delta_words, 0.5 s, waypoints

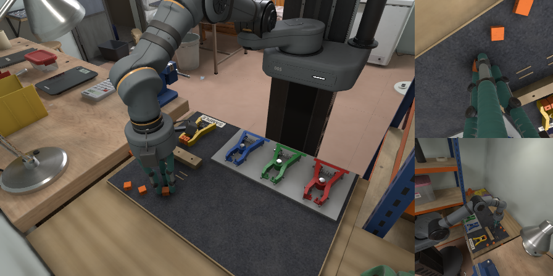R -140 501 407, 0 100 0, -90 0 43, 22. Base. Camera 529, -4 65 76, 100 7 0

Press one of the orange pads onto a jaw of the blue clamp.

R right 3 up 16 away 1 tipaway 1 ccw 2 tipleft 2 close 13 B500500500
